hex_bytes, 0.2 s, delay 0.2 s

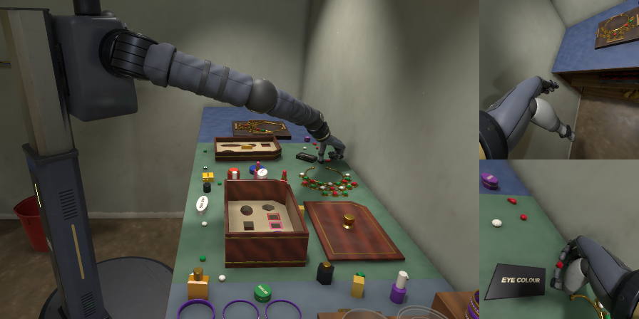R 349 513 1191, 4 100 3, 88 -5 48, 10, tips 17 29 106, 18 64 108, 6 43 74, -10 40 66, -21 39 59. L -453 227 1581, 0 100 0, -73 0 -68, 96, tips 15 12 123, 21 -106 124, 4 -106 125, -13 -107 122, -28 -104 102. Base. Camera 1290, 1 39 92, 100 -2 0

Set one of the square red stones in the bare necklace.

800800800800800800FC580C81D7FE8067CF7F4800800800800800800800800800800800800800800800000800800800800800800800800800800800800800800800800800800
